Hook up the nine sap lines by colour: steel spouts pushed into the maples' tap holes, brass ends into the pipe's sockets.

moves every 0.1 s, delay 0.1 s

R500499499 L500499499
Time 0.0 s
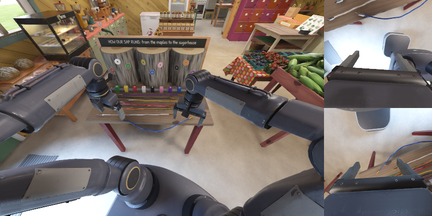C549 R530613327500600500408500539110e568538261 L440603330500600500592500461110e428540253 E523549

E490501
E465502
R501500499 E436504
E416505
E420505
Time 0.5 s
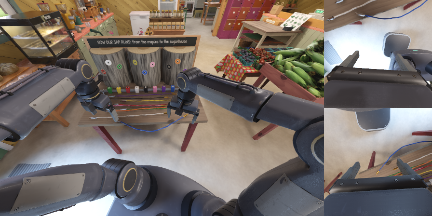C549 R515613331500600500403500524110e563538272 L426603320500600500597500476110e425540242 E514549

E445503
hold
hold
hold
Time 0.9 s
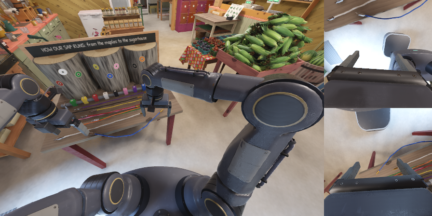C550 R491613332500600500400500501110e552537285 L407603301500600500600500499110e425540225 E501550

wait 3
R501499499
R501495499e500495500 L501495499e500496500
R501487499e500488500 L501487499e500488500
R501479499e500481499 L501479499e500481500
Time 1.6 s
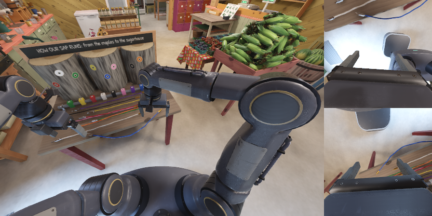C550 R490613332500600500400500500110e551537286 L407602300500600500600500500110e425540224 E500550

R501474499e501478499 L501474499e500479499
R501473499e501478499 L501473499e500479499
R501476499e500478500 L501476499e500479500
R501479499e500478500 L501479499e500478500
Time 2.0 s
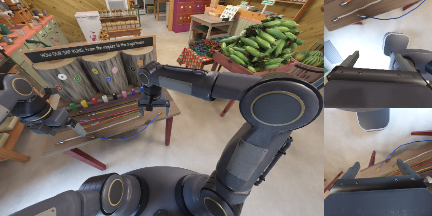C550 R490611332500600500400500500110e551537285 L407601300500600500600500500110e425540224 E500550

R501479499e500478500 L501479499e500478500
R501478499e500478500 L501478499e500478500
R501481499e500479501 L501481499e500479500
R500488499e500482501 L501487499e500482500
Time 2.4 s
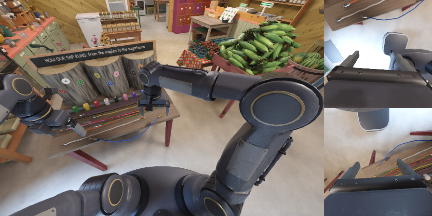C550 R490611332500600500400500500110e551537285 L407601300500600500600500500110e425540224 E500550

hold
R501499499
hold
hold
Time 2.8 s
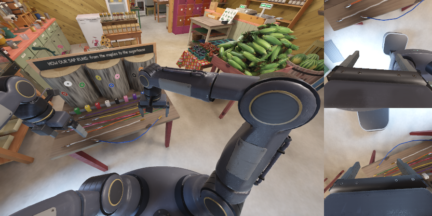C550 R490613332500600500400500500110e551537286 L407603300500600500600500500110e425540224 E500550

hold
B502501502
B509506508
B519513518
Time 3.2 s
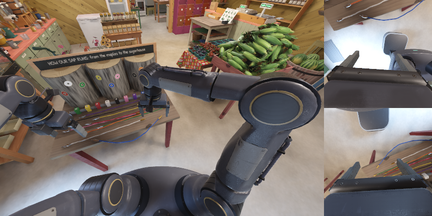C550 R490613332500600500400500500110e550537286 L406602300500600500600500500110e424540225 E500550

B529521529
R498501502 B538528538
B544533544
B550538550
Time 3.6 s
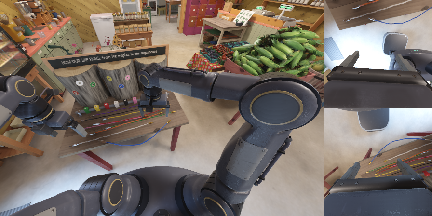C550 R490613332500600500400500500110e553537283 L406602300500600500600500500110e425540223 E500550

B551540552
B552540553
B550538550
B546535546
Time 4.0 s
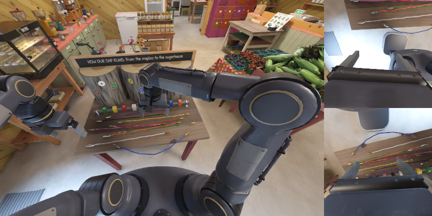C550 R490613332500600500400500500110e551537285 L407603300500600500600500500110e425540223 E500550

B540530540
B533524533
B524517524
B514510514
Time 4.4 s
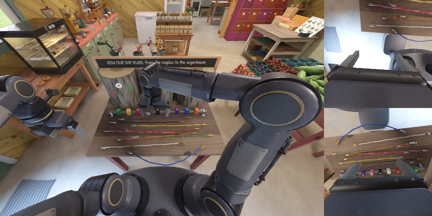C550 R491613331500600500400500500110e552537285 L407603299500600500600500500110e425540222 E500550

hold
hold
hold
hold
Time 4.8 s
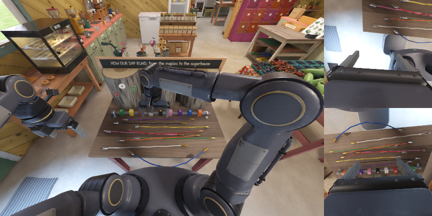C550 R490613332500600500400500500110e551537286 L407602300500600500600500500110e424540224 E500550

hold
hold
hold
R505503501501502499460 L502503502500498501460
R510507504502505498460 L502507506500495502460
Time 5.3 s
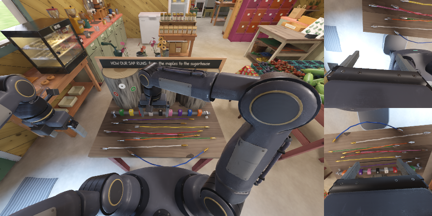C550 R490613332500600500400500500110e551537286 L407603300500600500600500500110e424540224 E500550

R517512508503509496460 L503512511501492503460
R522516511504513495500 L504516516501489504460
R526519513505515494460 L504520519501487506460
R528520514506515493460 L504523521502485507460
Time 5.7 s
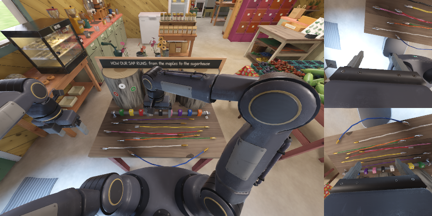C550 R496618335506600503401505513094e551537286 L407608305496600500599504511077e424539228 E500550

R529521514506516493460 L504524522502484507460
R529521514506516493460 L504523522502485507473
R530521514507517493464 L504524523502485507500
R528520514507516493500 L504523522502485507500
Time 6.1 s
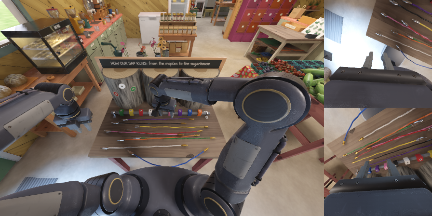C550 R508627342517598509407513536044e550538287 L409618314486599500594513533023e422536240 E500550

R528520513507516494500 L505523522503485507500
R529521513506516494500 L505524522503485508500
R529521513506516495500 L505524523504486508500
R529522514507516495500 L506525525504485507500
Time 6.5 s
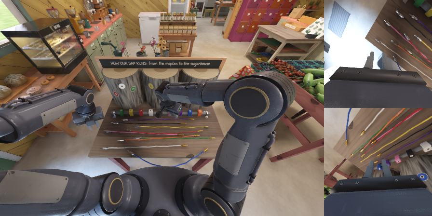C550 R521637348530595512422517560022e545540291 L410630325474597498580523555023e420536259 E500550

R529522515507517495500 L506526526505485507500
R528522514506517496500 L507527526506485507500
R529523514506517496500 L508528527507485507500
R528523514506517497500 L508528529507486506500
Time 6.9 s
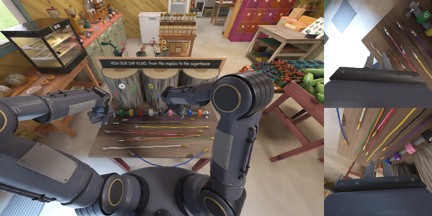C550 R533647355539591512440515579022e541544297 L413641336465594498564525572023e420540278 E500550

R528524515506518497500 L508529531507486505500
R528525515506518498500 L509530531508486505500
R527525514506517498500 L510530531509486505500
R527525513505517499500 L511531532510486504500
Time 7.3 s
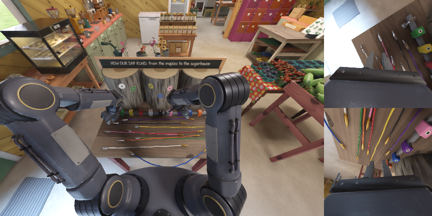C550 R544656361545589509461510591022e538549303 L416653348458591499548523585023e424546293 E500550

R527526514504518499500 L511532533510486503500
R527526514504518499500 L511531534510487503500
R527527515504518499500 L511531534510487503500
R527526514504518499500 L511531532510487502500
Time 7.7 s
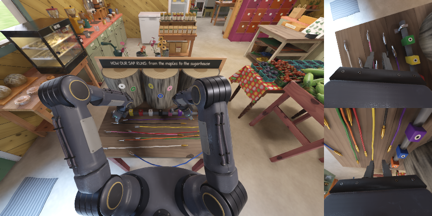C550 R555667367548587502486505599022e536558313 L420666362453588502529512595023e432556310 E500550

R524526512503516499500 L509530526509489501500
R520526510503513499500e507528521 L507528520507492501500
R512522506502508499500 L504522511504496501500
R505517502 L501515504
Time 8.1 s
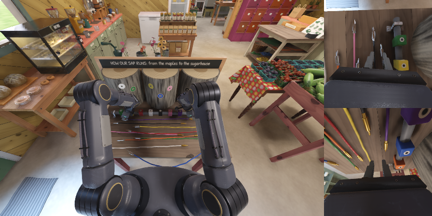C550 R565679372549587495510501600022e538570322 L424679374451587505513501599023e439568322 E500550

R501509500 L500507500
L500502499
hold
hold
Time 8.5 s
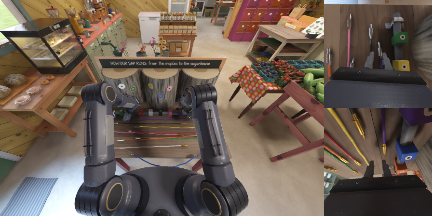C550 R566684373550587494512500599022e538574325 L424684375450586506512500599023e441571324 E500550

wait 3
R500498498 L500498498
L500498498500499500500
hold
hold
R497503502 L499502500500498500500
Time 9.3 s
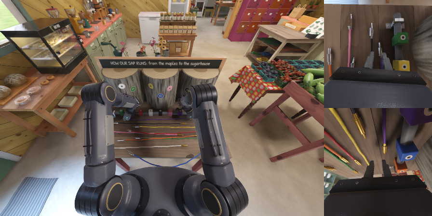C550 R566684373550587494512500599022e538573325 L424683375450586505511500599023e441571324 E500550

R494506506500499500500 L498504501500496500500
R490509510500497500500 L496507503500492500500e495513507
R489510512500497500500 L495509504500490500500
R491510510500497500500 L495510504501491500500
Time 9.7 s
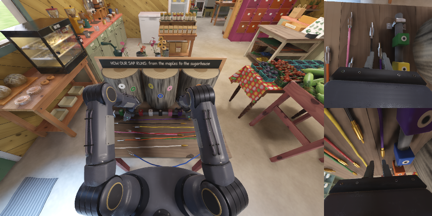C550 R564686375550587495510500599022e536576326 L423685376450586502505500600023e440574326 E500550

R494509506 L496509503501493500500
R498508503 L498508501500496500500
R499507501 L499508500500498500500
R500507500 L500509499500499500500
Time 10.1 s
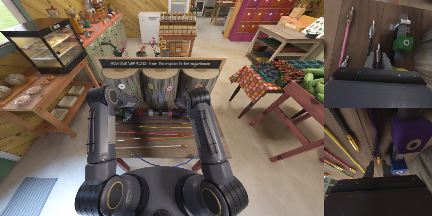C550 R561690379550586496508500600022e535581328 L422690377450587497494500600023e439579328 E500550

R500506500 L500508499
R500504499
hold
L500500499
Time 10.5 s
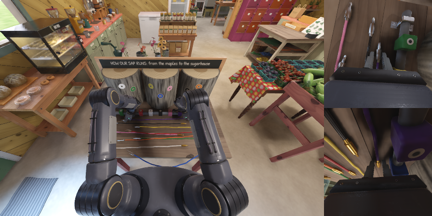C550 R561693379550586496508500600023e534583329 L421693377450587496493500600023e440582330 E500550

R500500499500499500477 L500500499500500500477
hold
hold
hold
